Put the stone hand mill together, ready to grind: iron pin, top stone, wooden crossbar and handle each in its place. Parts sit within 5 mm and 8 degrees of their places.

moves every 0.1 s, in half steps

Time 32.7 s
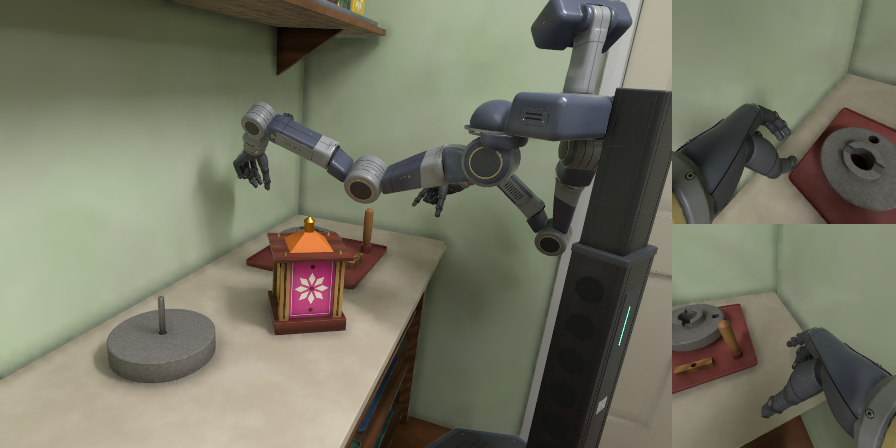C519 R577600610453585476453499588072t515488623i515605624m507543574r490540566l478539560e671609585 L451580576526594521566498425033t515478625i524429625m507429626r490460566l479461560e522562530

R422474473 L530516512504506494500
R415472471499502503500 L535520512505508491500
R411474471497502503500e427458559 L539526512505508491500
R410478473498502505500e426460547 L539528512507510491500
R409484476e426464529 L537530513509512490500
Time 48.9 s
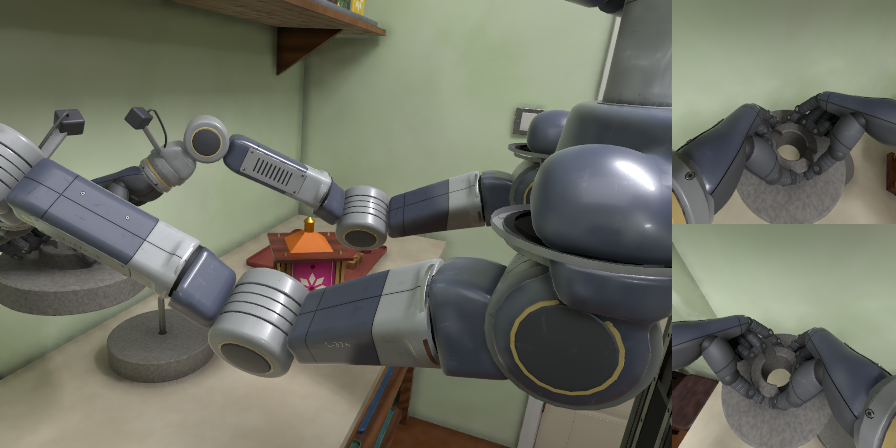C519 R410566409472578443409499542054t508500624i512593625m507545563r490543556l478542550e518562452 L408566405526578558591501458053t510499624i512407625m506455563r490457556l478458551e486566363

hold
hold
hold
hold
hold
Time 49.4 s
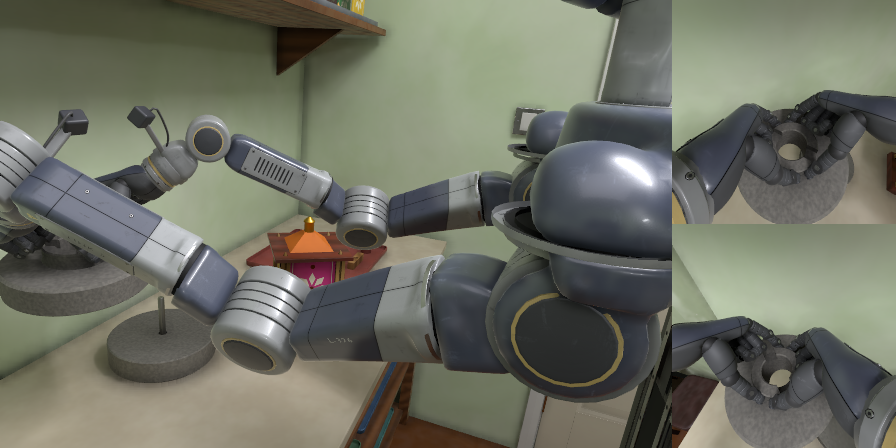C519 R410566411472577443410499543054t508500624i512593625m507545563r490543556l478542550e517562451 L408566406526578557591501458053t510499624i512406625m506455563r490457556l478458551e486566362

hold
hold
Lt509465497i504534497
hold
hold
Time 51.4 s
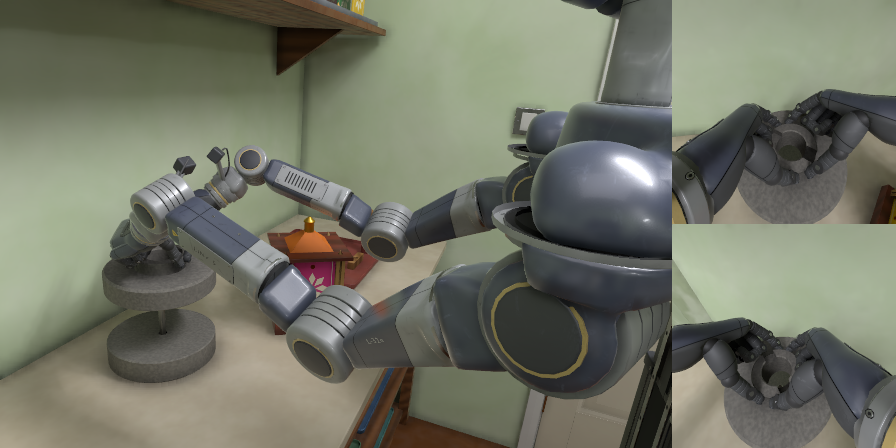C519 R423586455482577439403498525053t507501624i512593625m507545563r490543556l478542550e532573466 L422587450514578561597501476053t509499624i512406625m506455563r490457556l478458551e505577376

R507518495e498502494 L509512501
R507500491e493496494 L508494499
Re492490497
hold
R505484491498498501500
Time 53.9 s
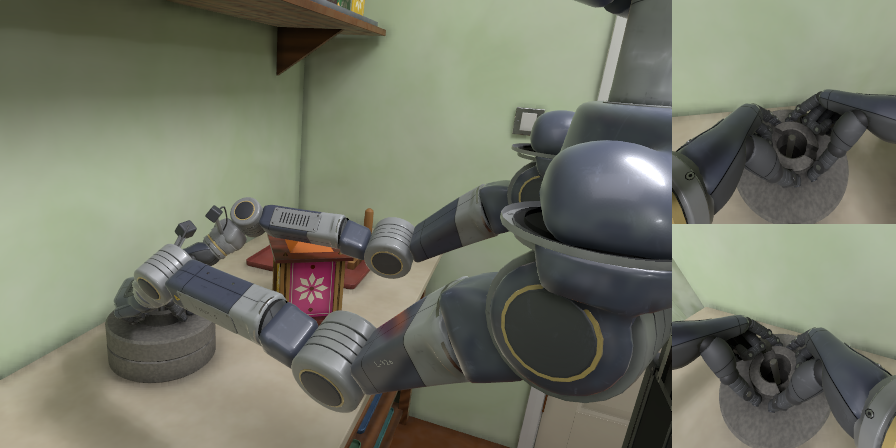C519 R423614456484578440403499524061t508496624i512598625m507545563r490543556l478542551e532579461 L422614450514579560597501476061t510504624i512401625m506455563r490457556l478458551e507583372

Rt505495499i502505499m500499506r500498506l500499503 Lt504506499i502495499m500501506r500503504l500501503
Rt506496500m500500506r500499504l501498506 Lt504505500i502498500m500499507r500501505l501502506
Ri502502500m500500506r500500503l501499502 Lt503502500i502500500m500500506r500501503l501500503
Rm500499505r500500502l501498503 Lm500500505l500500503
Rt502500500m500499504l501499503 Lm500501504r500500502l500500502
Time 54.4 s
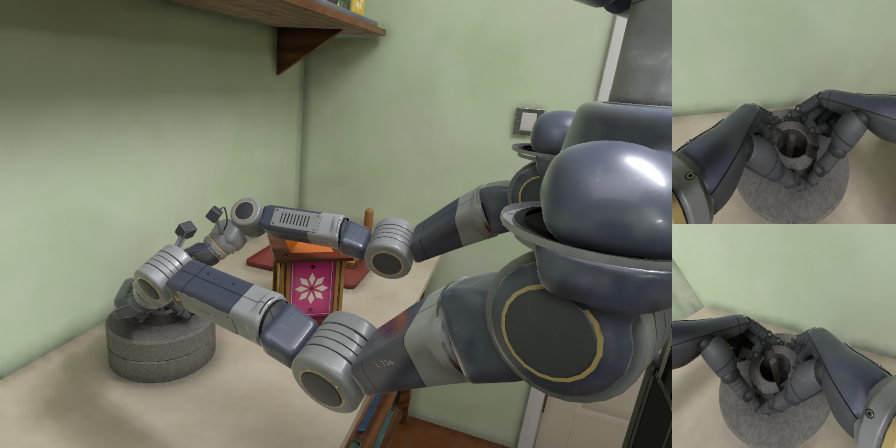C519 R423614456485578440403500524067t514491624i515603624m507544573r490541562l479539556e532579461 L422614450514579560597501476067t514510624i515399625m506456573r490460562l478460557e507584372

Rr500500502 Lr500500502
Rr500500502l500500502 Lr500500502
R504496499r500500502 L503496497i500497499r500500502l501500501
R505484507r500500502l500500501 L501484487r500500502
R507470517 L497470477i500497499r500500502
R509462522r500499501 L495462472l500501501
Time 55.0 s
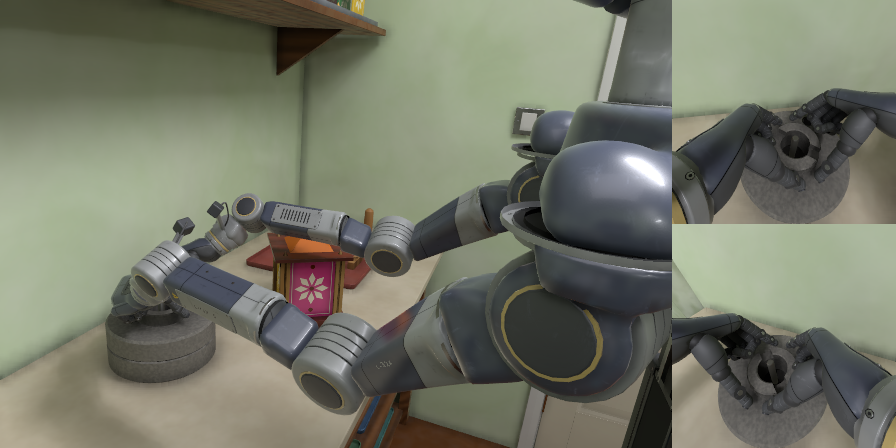C519 R424611458485578440403500525067t515491624i515603625m507543574r490541565l479539559e532579462 L421611448514579560597501476067t515510624i515399625m506456574r490460565l479460559e507584371

R510460524 L495460470i500498499
R508460525 L493464472
R508466520 L495468476
R506480510 L499480486i500497499
Re497490508
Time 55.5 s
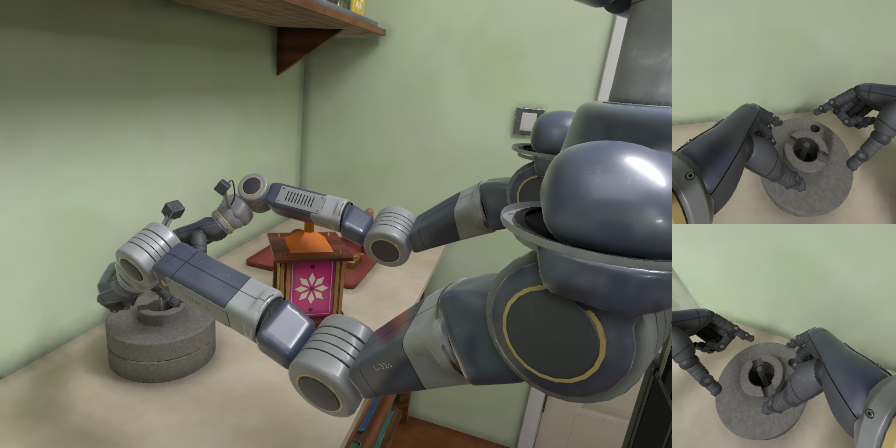C519 R425603464484578440403500525067t515491624i515603625m507543574r490540566l479539559e532575465 L419603442514579560597501476066t515510624i515401626m506456574r490460566l478461560e506584370

hold
hold
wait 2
R502496495 L503496497
R503496492 L502496495
R503496492
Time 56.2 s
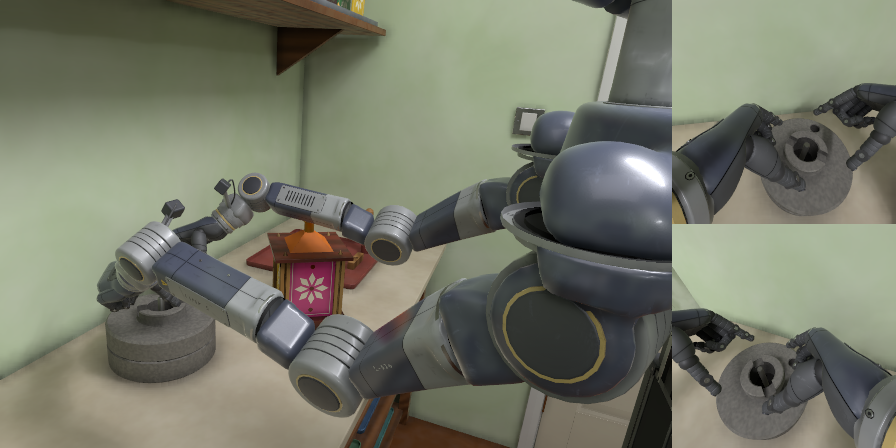C519 R425603464485578440403500524067t515491624i515603625m507543574r490540566l479539559e533575466 L420603442514579560597501476066t515510624i515400626m506456574r490460566l478461560e506584370

R502498495
hold
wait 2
Rt500499500i501500500m499500504
Rt500498500i504501500m499504520
Rt500498500i507503500m498525543
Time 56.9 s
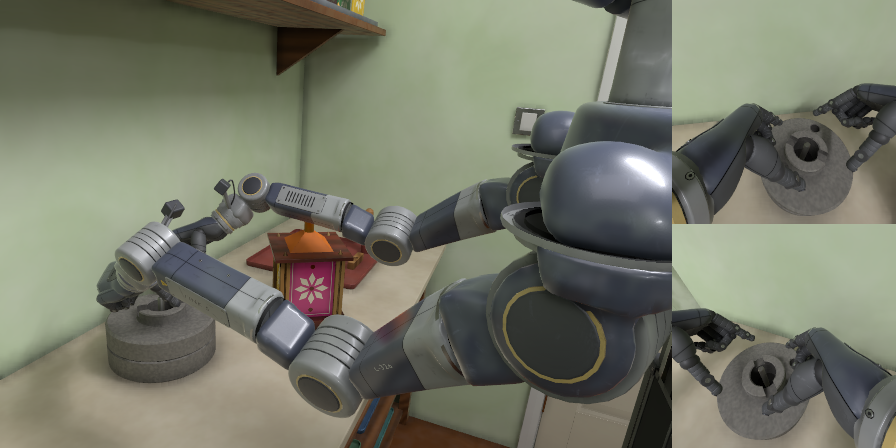C519 R425603463485578440403500524067t515490624i516602625m506543576r490540566l479539559e533575466 L420603441514579560597501476066t515510624i515400626m506456574r490460566l478461560e506584370

Rt500498499i507504499m500549545
Rm500558530
Rm502534510
Rm501520500
hold
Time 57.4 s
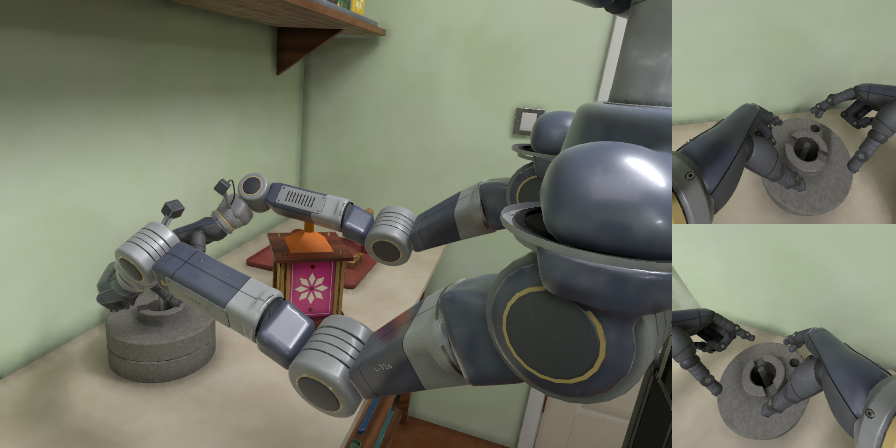C519 R425603463485578440403500524096t515489623i523606624m506600626r490540566l479539559e533575466 L420603441514579560597501476066t515510624i515400626m506456574r490460566l478461560e506584370

Rt500499500
Rm500502500
hold
hold
R504474500502500499500t500503501i501494501m500496500
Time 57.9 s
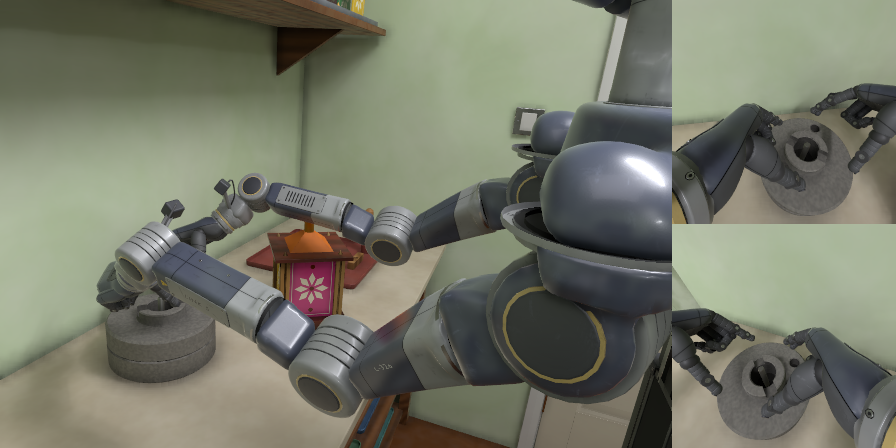C519 R425603463485578440403500524096t515488623i523606624m506606625r490540566l479539559e533575466 L420603441514579560597501476066t515510624i515400626m506456574r490460566l478461560e506584370

R510448503504500499500t500511501i501485501m500487500
R527428513506502498500t500511501i500485501
R544422525507506497500t500512500i500488500m500488500
R560430538507506497500t500511500i500488500m500488500
R572444545509506494500t500513500i500488500m500488500
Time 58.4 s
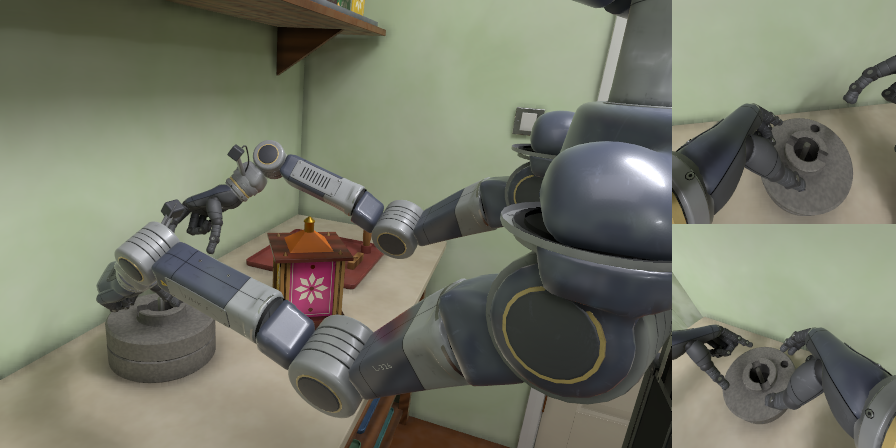C519 R434585470484582445404500528070t515503624i524586625m506590625r490540566l479539559e538573473 L420603441514579560597501476066t515510624i515400626m506456574r490460566l478461560e506584370

R578454551510508494500t500514500i500490500m500488500e544496541 L501498497
R581460552510508494500t500511500i500495500m500495500
R582464554510506494500t500503500m500495500
R582466554510506494500t500503500i500499500m500497500
R583466553510508494500t500504500i500496500m500497500
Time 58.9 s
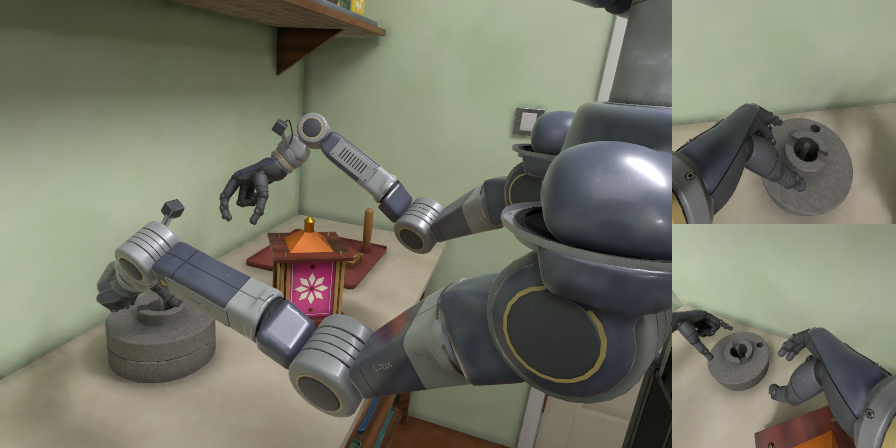C519 R456575486485588455407502536047t515515624i524577625m506578625r490540566l479539559e551574482 L420603441514579560597501476066t515510624i515400626m506456574r490460566l478461560e506584370

R583468553510508494500t500502500i500499500
R582472554510508494500t500506499i500497499m500496499
R582474556510506494500t500499500i500502500m501500500
R582476556510506494500e546484525
R582478556509506494500
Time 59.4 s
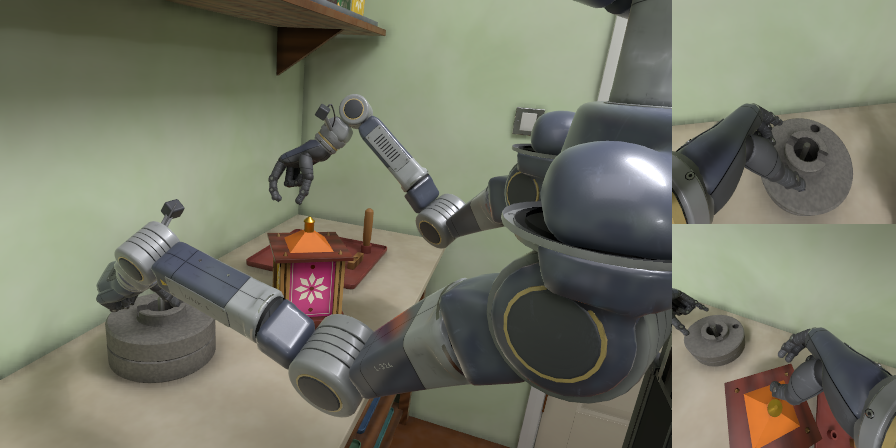C519 R479568502487593465410503543042t515519624i524576625m507576625r490540566l479539559e564572489 L420603441514579560597501476066t515510624i515400626m506456574r490460566l478461560e506584370

R582482556507506495500
R578486551507504495500
R563492540
R543494528
R523496515
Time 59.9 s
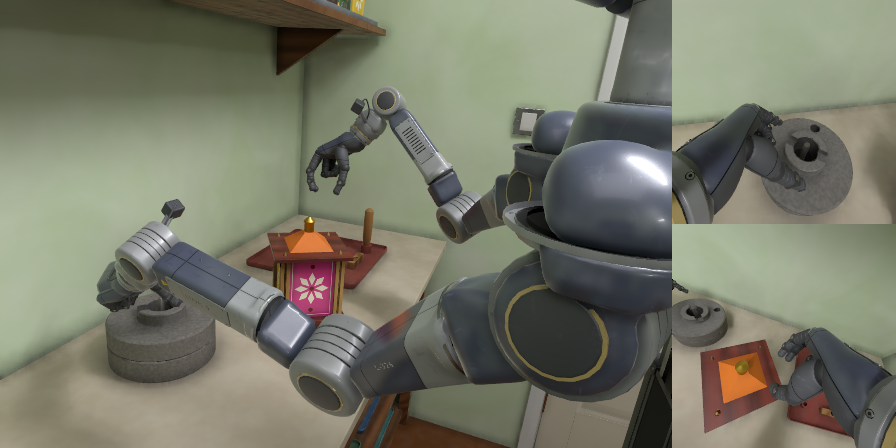C519 R497565515488594469411504546044t515518624i524576625m507576625r490540566l479539559e574571492 L420603441514579560597501476066t515510624i515400626m506456574r490460566l478461560e506584370

hold
hold
hold
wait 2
R499498498
hold
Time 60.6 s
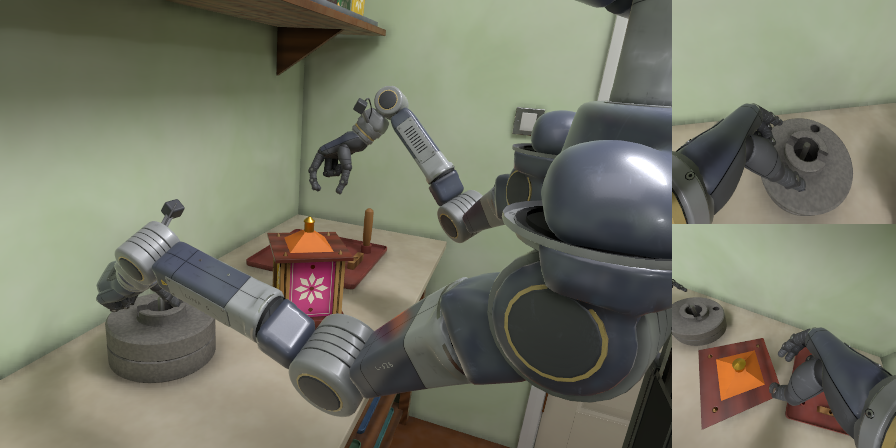C519 R498565516488595469411504546044t515518624i524576625m507576625r490540566l479539559e574570492 L420603441514579560597501476066t515510624i515400626m506456574r490460566l478461560e506584370

hold
hold
B500498505
B500490520
B501481537
B501476547
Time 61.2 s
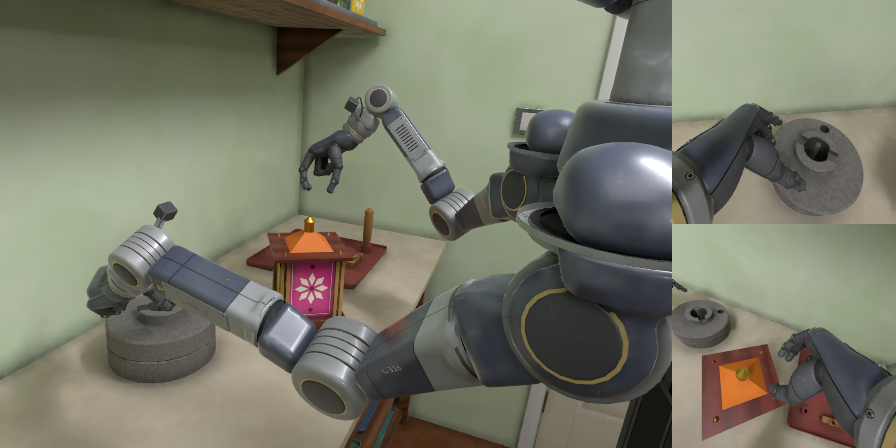C519 R491564514490595469409504541044t515518624i524576625m507576625r490540566l479539559e568570495 L417603435511579561598501482066t515510624i515400626m506456574r490460566l478461560e507584370

B501476547
R502500499 B501481537
B501490520
B500494512
B498489522
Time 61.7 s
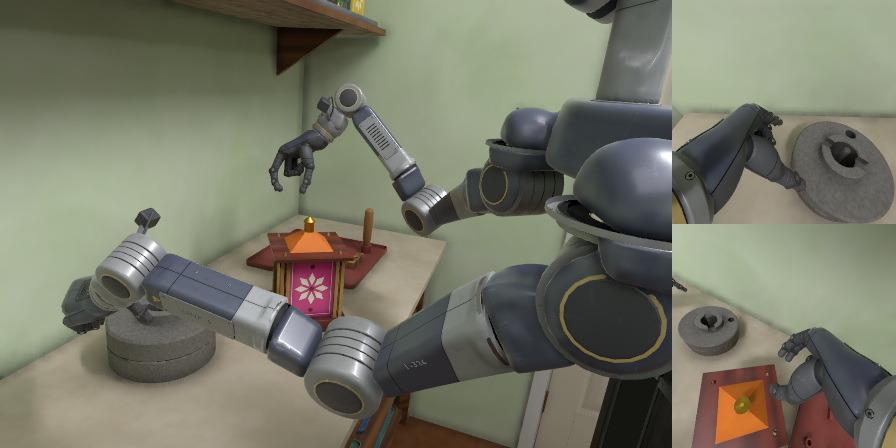C519 R476565511494595468405504529044t515518624i524576625m507576625r490540566l479539559e555570501 L412603424503579562600501493066t515510624i515400626m506456574r490460566l478461560e510584369

B497480539
B497475548
B497476544
B497482531
hold
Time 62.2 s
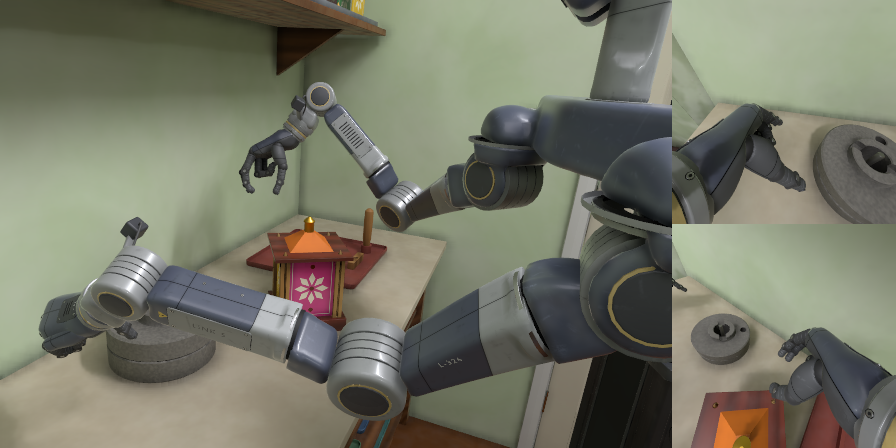C519 R462566505499594467401504515044t515518624i524576625m507576625r490540566l479539559e541570506 L411603409494579561600501508066t515510624i515400626m506456574r490460566l478461560e516584369

hold
hold
hold
hold
hold
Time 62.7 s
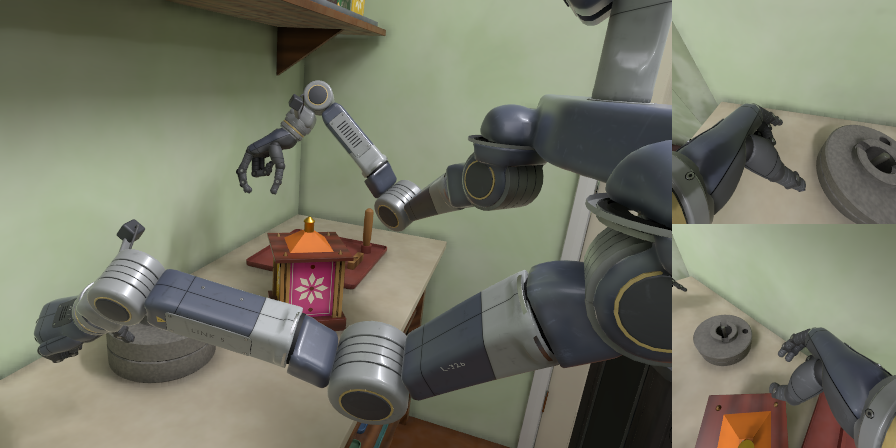C519 R461565504499595468401504515044t515518624i524576625m507576625r490540566l479539559e541570505 L411603407494579561600501509066t515510624i515400626m506456574r490460566l478461560e516584368

hold
hold
hold
hold
R516506513
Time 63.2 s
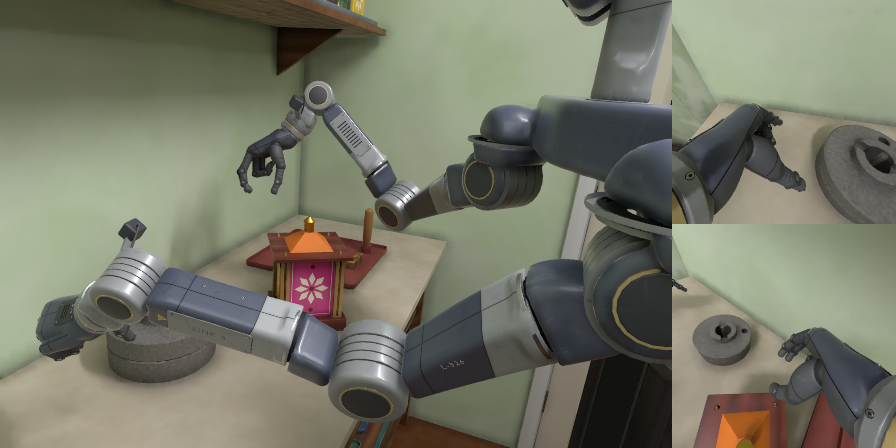C519 R461565504499595467401504515044t515518624i524576625m507576625r490540566l479539559e541570505 L411603408494579561600501509066t515510624i515400626m506456574r490460566l478461560e516584368

R530516533502502499500
R543524550504502500500
R554530560506504500500
R560536564506504500500
R561538566508504499500
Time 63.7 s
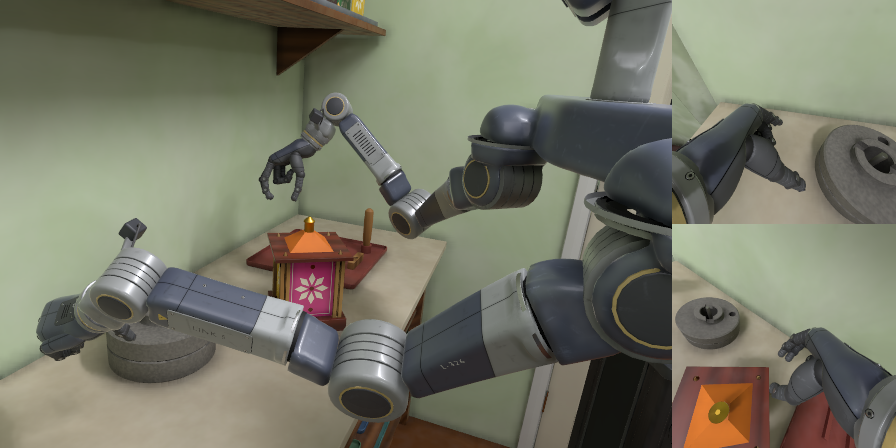C519 R473573519498596471402504517044t515518624i524576625m507576625r490540566l479539559e551576507 L411603408494579561600501509066t515510624i515400626m506456574r490460566l478461560e516584368

R559538567510506498500
R559540567510508498500
R559542567510508498500e546514501
R558540565512506497500
R558540565512506497500
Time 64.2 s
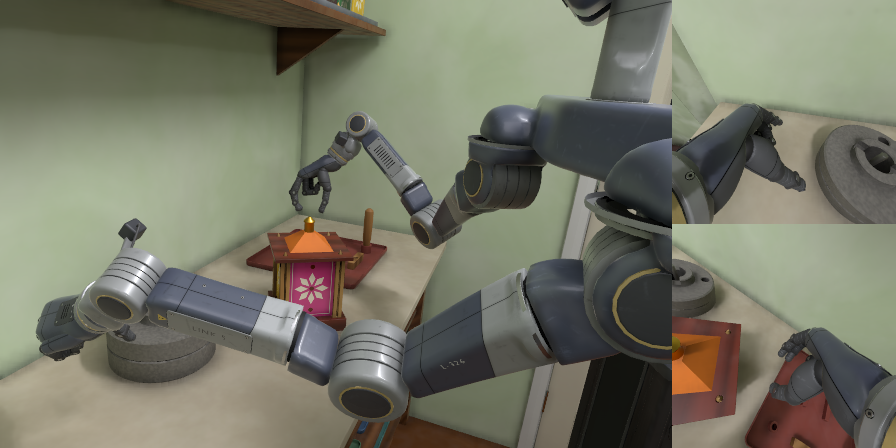C519 R488584537498598479403503524044t515518624i524576625m507576625r490540566l479539559e563581507 L411603408494579561600501509066t515510624i515400626m506456574r490460566l478461560e516584368

R557544563511506500500
R557544563511508500500
R558544565512508497500
R558544565512506497500
R557544563510506498500
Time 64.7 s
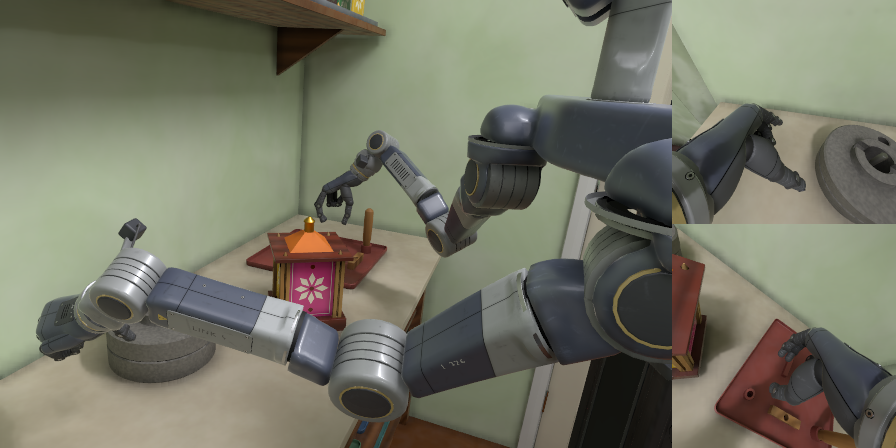C519 R505598558499600491405502531044t515518624i524576625m507576625r490540566l479539559e572585505 L411603408494579561600501509066t515510624i515400626m506456574r490460566l478461560e516584368

R557546561510506498500
R557550561510506498500
R553556558508506499500e521500498
R546562551508504499500
R534566538506504500500
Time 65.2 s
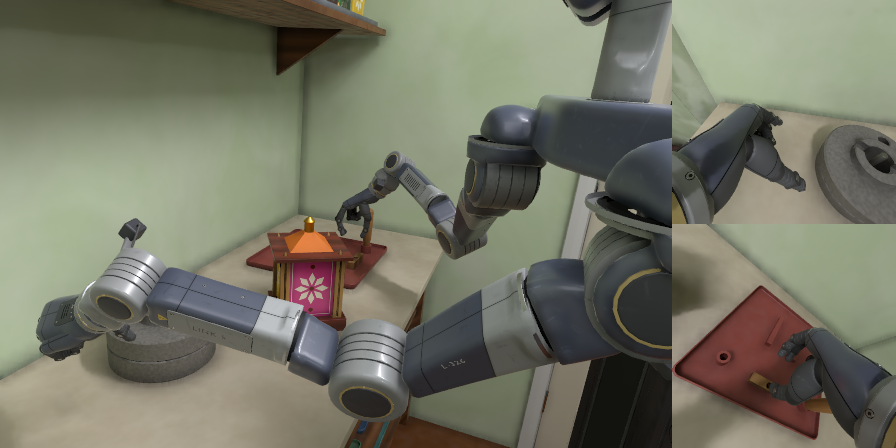C519 R520613575500600498407501536044t515518624i524576625m507576625r490540566l479539559e577585504 L411603408494579561600501509066t515510624i515400626m506456574r490460566l478461560e516584368

R521564522504502500500
R513546510
R505526502
R501510497
hold
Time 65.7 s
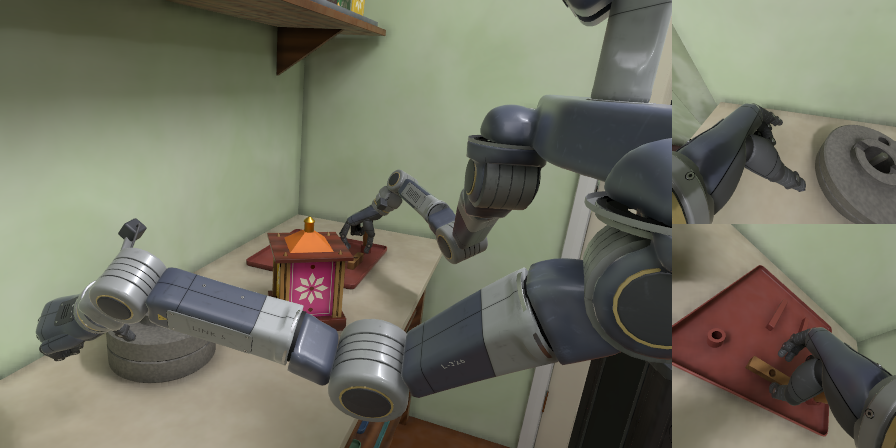C519 R523625579500600500407500536044t515518624i524576625m507576625r490540566l479539559e577587502 L411603408494579561600501509066t515510624i515400626m506456574r490460566l478461560e516584368

hold
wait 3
R502496499
hold
hold
hold
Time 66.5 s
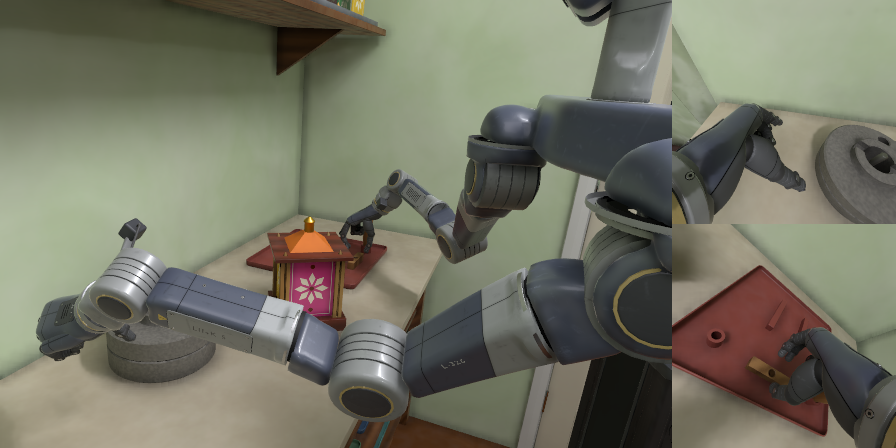C519 R522625579500600500407500536044t515518624i524576625m507576625r490540566l479539559e577587502 L411603408494579561600501509066t515510624i515400626m506456574r490460566l478461560e516584368

R502518499t500501500i500499500
R500536500t500506500i500497500m499498500r500500499l500501499
R499538498t500503500i500496500m499497500r500500501l500501500
R502528499t500503500i500498500m500498500r499500500
R504514499t500506499i500496499m500496499r500500499l500500499
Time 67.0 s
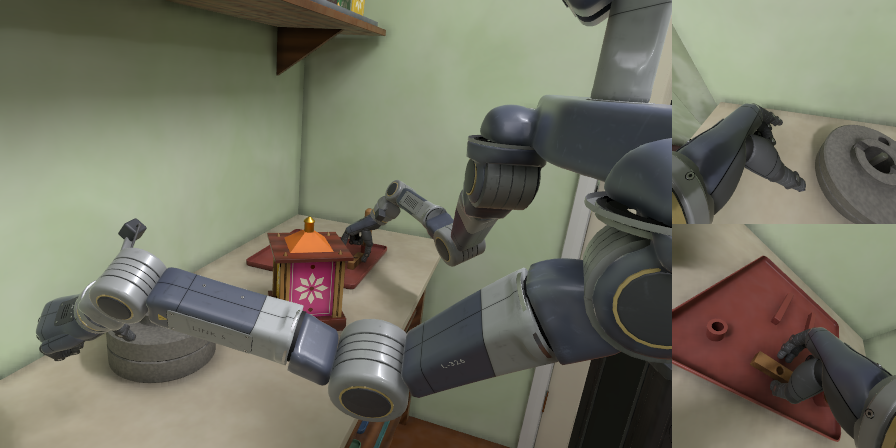C519 R522632579500600500407500536037t515521624i524573625m506574625r490540566l479539559e576589501 L411603408494579561600501509066t515510624i515400626m506456574r490460566l478461560e516584368

Rt500501500i500499500m501500500r500501500l500499500
R501498497t500504500i500497500m500498500r500500499
Rt500501501m500498501r500500501
Rt500503500i500495500m500496500
Rt500504500i500495500m500495500
Rt500505500i500495500m500495500
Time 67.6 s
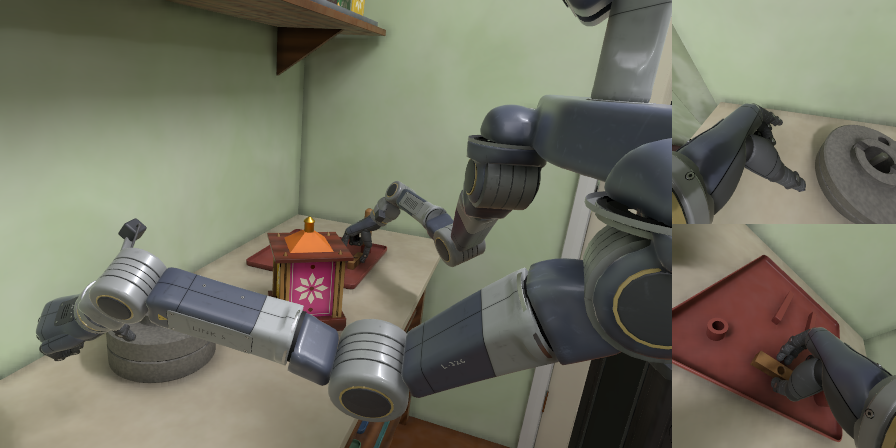C519 R522633579500600500407500536027t515527624i524567625m507569625r490540566l478539559e576589501 L411603408494579561600501509066t515510624i515400626m506456574r490460566l478461560e516584368

Ri500495500m500495500
Rt500504500i500495500m500495500
Rt500504500i500495500m500495500
Rt499500500i500499500m500495500
Rt500502500i500499500m500499500
